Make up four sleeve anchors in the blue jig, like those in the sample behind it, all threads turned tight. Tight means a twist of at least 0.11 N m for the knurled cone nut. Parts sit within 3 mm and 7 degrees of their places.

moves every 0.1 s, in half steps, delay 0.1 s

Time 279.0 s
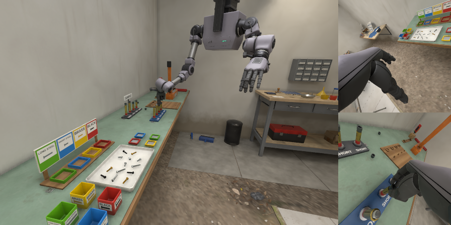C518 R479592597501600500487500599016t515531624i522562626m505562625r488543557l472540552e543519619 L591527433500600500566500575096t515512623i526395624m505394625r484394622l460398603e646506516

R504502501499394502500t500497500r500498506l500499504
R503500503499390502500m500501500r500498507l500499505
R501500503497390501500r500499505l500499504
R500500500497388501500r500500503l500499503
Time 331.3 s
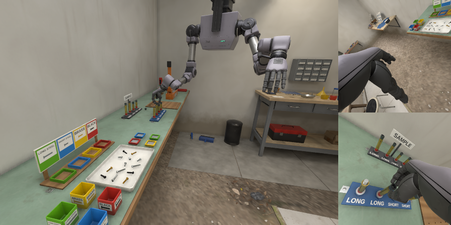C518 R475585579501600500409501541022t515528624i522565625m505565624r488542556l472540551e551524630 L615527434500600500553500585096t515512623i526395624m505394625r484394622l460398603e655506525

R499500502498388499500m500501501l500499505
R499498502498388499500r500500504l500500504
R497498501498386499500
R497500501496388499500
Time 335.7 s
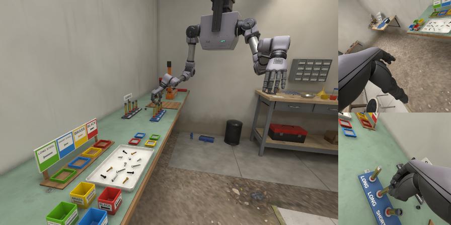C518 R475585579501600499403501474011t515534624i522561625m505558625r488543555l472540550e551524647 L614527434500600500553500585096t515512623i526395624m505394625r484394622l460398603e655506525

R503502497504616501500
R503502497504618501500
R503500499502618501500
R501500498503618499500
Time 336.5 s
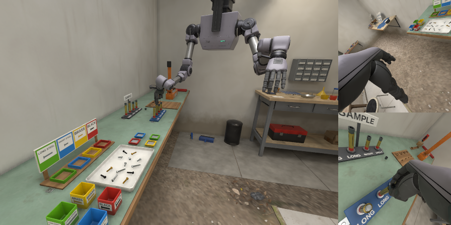C518 R475585578499600499483501598011t515534624i522561626m505558625r488543555l472540550e536519611 L614527433500600500553500585096t515512623i526395624m505394625r484394622l460398603e655506525

hold
hold
R498500499500496500500t501505499i500496499m500499500
R498500499500494500500t500501500i500499500m500499500
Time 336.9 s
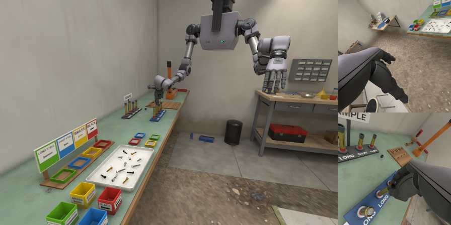C518 R475585579500600500488500599011t515534624i522561626m505558625r488543555l472540550e534518609 L614527434500600500553500585096t515512623i526395624m505394625r484394622l460398603e655506525

R498500499500488500500t500499500i500501500m500501500
R500502500500476500500
R502502501500456500500t500499500i500501500m500502500
R500500500500434500500i500501500m500502500
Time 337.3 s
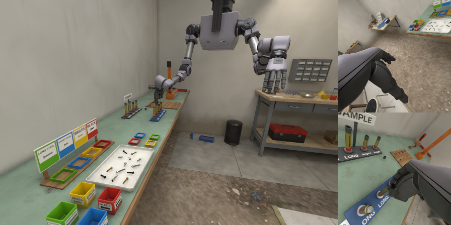C518 R475585578500600500478500597014t515532624i522563626m505559625r488543555l472540550e536519610 L614527433500600500553500585096t515512623i526395624m505394625r484394622l460398603e655506525

R501500503498412499500t500496500i500505500m500505500
R501502503498398499500i500504500
R501502503499388502500t500498500r500499502l500499501
R502500501499386502500t500499500m500502500r500499505l500499504
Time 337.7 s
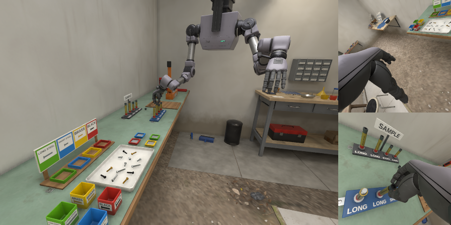C518 R475585579501600500426501567021t515529624i522567626m505564625r488543555l472540550e547523622 L614527434500600500553500585096t515512623i526395624m505394625r484394622l460398603e655506525

R499498502497390501500i500500499r500499505l500499504
R499498502498390499500i500499499r500499505l500499505
R499500502498386499500r500499505l500499504
R499500502497386501500r500499505l500499504
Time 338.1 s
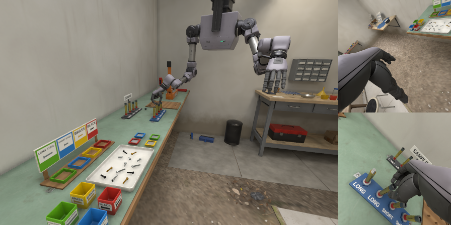C518 R476585579501600501400501500023t515528624i522567625m505566625r488542560l473539554e553524642 L615527433500600500553500585096t515512623i526395624m505394625r484394622l460398603e655506525

R497498501496388501500m500501500r500499503l500499503
R497498501496390499500
R496498501499388497500
R498498499499388497500
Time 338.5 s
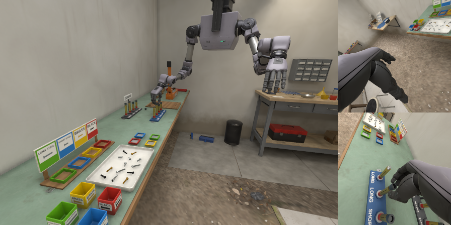C518 R475586579499600501442500418023t515528624i522566625m505566625r489540566l473538559e541521659 L615527434500600500553500585096t515512623i526395624m505394625r484394622l460398603e655506525

R499498497499386497500
R499498497499386497500
R499496497499388496500
R499496497499386496500
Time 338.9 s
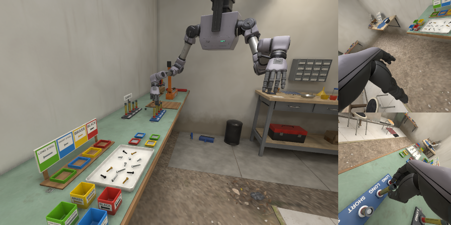C518 R475586579498600501521501402023t515528624i522566625m505567625r489540566l473538559e520516660 L614527434500600500553500585096t515512623i526395624m505394625r484394622l460398603e655506525

R499496497499388496500
R499498497501386496500
R499498496501388498500
R501496496501396496500
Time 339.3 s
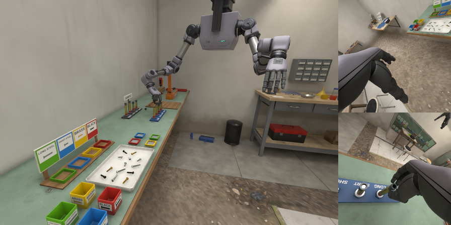C518 R475586579499600500587501450023t515528624i522566625m505567625r489540566l473538559e510514639 L614527434500600500553500585096t515512623i526395624m505394625r484394622l460398603e655506525

R503496497503432497500
R503496499
R501498503503496499500
hold
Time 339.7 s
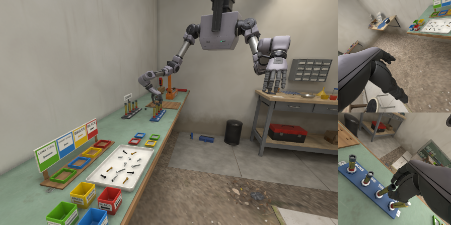C518 R475585579500600500600500498023t515528624i522566625m505567625r489540566l473538559e510513622 L614527433500600500553500585096t515512623i526395624m505394625r484394622l460398603e655506525

hold
Rt500501500m500499500
Rt500505500i500496500m500496500
hold
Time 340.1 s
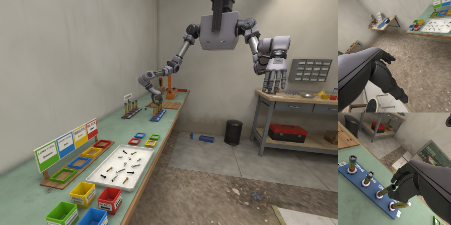C518 R475585579500600500600500498023t515528624i522566625m505566625r489540566l473538559e509513622 L614527434500600500553500585096t515512623i526395624m505394625r484394622l460398603e655506525

Rt500504500i500496500m500496500
Rt500503500i500496500m500496500
Rt501511496i500495498m500496498r500500499l500500499
Rt503524490i499490496m500491495r500500497l500500497
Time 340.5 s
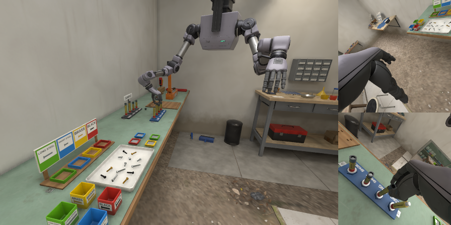C518 R475585579500600500600500498014t515532625i522562625m505561625r489540566l473538559e509513622 L614527434500600500553500585096t515512623i526395624m505394625r484394622l460398603e655506525

Rt504528488i499487495m500490495
Rt503521492i499487496m500493497r500500497l500500498
R498500499500504500500t502516494i499487496m500494498r500500497l500500498
R497500497499514502500t502515494l500500498
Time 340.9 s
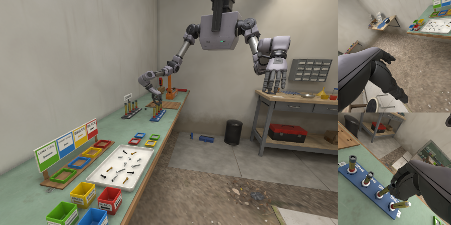C518 R475585579501600500600499498009t515537623i522563625m505559623r489540562l473538556e509513622 L614527434500600500553500585096t515512623i526395624m505394625r484394622l460398603e655506525

R498500499499532502500t503514495i499488496m500495498r500500497l500500498
R499500502500552500500t503513496i499490497m500496499l500501498
R499500504500578500500t503514495r500501497l500501498
R497502503500602500500t503516494i499489496m500496498l500501498
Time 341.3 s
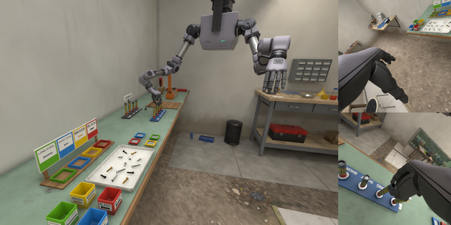C518 R475585578500600500597500476010t514536623i522563625m505559624r489540559l473538554e509513629 L614527434500600500553500585096t515512623i526395624m505394625r484394622l460398603e655506525

R499502504500614500500t503517493m500495497l500501498
R501502504500616500500t503519493i499487496m500494497r500501499
R503502503497616501500m500494498l500501499
R503500503497614501500t504521493i499486496m500493498r500501499
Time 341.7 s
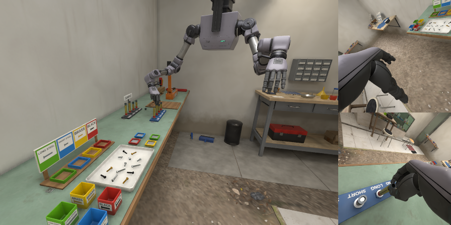C518 R474585579500600502540502408009t514536623i522562625m505558623r488542557l472539551e514515653 L614527434500600500553500585096t515512623i526395624m505394625r484394622l460398603e655506525

R503502503497616501500r500501499
R502502501499618502500t504519493i499487496m500494498
R504502501501614503500t504516494i499489496m500496498
R504502499501618504500t503513496i499491497m500497499
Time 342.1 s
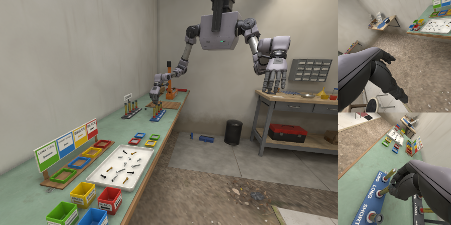C518 R475585579501600501467501406009t514536624i522562625m505558624r488543556l472540551e532518662 L614527434500600500553500585096t515512623i526395624m505394625r484394622l460398603e655506525

R504502499501618504500t503510496i499492497m500498499
R504502499501618503500t502509497i499493498m500499500
R503502499501616503500t502509497
R503502499501618503500t502512496i499491497
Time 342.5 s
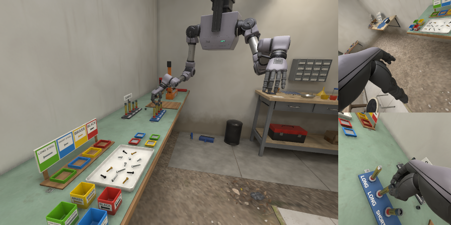C518 R475585580501600499403501474011t515535624i522563625m505558624r488543556l472540551e550523650 L614527434500600500553500585096t515512623i526395624m505394625r484394622l460398603e655506525

R503502497504616501500t502513496i499490497m500497499
R501502496504616501500
R501500496502618501500t503513496
R503500499503618499500
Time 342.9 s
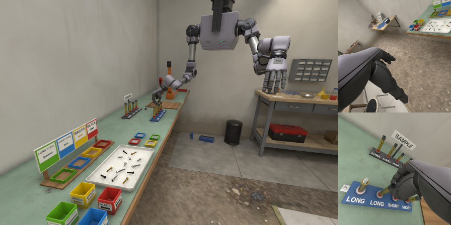C518 R475586579500600499417501556010t514535624i522562625m505558624r488543556l472540551e550524629 L614527434500600500553500585096t515512623i526395624m505394625r484394622l460398603e655506525

R501500498503616499500
R499500497503606499500
R500500500503568497500
R502500501503526497500
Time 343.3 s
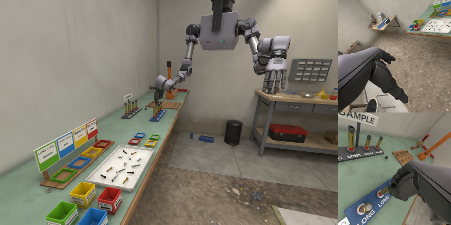C518 R475586578499600499477501597010t515535624i522562625m505558624r488543556l472540551e537520612 L614527433500600500553500585096t515512623i526395624m505394625r484394622l460398603e655506525

Rt503510497i499492497m500499499
Rt502507498i499493498m500501500
R500500500t502506499i500495499
R498500499500496500500t500502500i500498500m500499500
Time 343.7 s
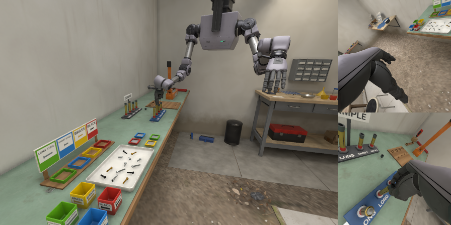C518 R476586579500600500488500599011t515535624i522563625m505559624r488543556l472540551e534518609 L614527434500600500553500585096t515512623i526395624m505394625r484394622l460398603e655506525

R497500501500494500500t499500500i500500499m500499500
R497500501500488500500t500500499i500500499m500500499
R500500500500476500500t500500499i500501500m500501500
R500500500500456500500t500499499i500501500m500502500
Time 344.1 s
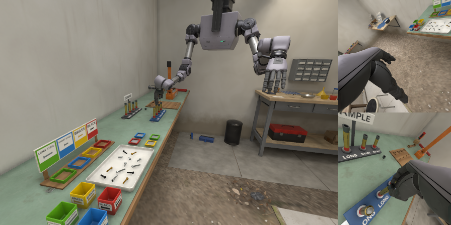C518 R475585579500600500480500598013t515533624i522564625m505559624r488543556l472540551e535519610 L614527434500600500553500585096t515512623i526395624m505394625r484394622l460398603e655506525

R500500500500434500500t500497500i500503500m500504500
R502502501500412500500t500496500i500504500m500504500
R504502501500396500500i500502500
R501500503499388502500r500500501
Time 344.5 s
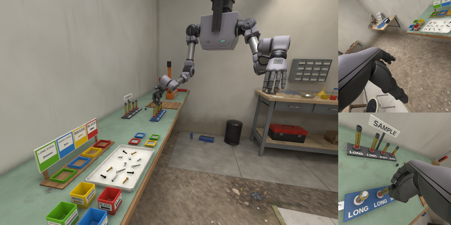C518 R475586578501600500432500574020t515530624i522568625m505563624r488543556l472540551e544522618 L614527433500600500553500585096t515512623i526395624m505394625r484394622l460398603e655506525

R499500502497388501500t500498500i500498500m500502500r500498505l500499504
R499500502497386501500t500498501i500499500m500502501r500497506
R499500502498386499500m500502501r500498507l500499505
R499500502498386499500r500499505l500499504
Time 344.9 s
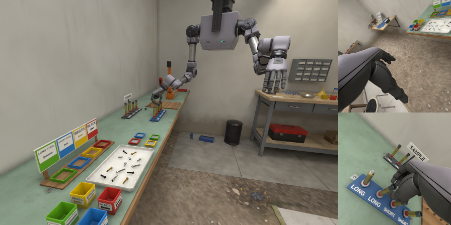C518 R476586579501600501400501499023t514528624i522566625m505565625r489540561l473539555e553524637 L615527433500600500553500585096t515512623i526395624m505394625r484394622l460398603e655506525

R497498501497390501500r500500504l500499504
R499498502496388499500
R499498502496386499500
R498498499498388499500
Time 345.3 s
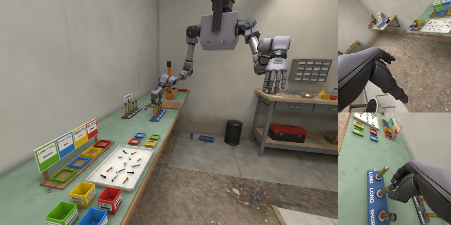C518 R476586579500600501433501425024t514527625i522566625m505566625r489540566l473538559e546522655 L615527434500600500553500585096t515512623i526395624m505394625r484394622l460398603e655506525

R498498499499388497500
R497498497499384497500
R496496499499388497500
R499496497499388496500
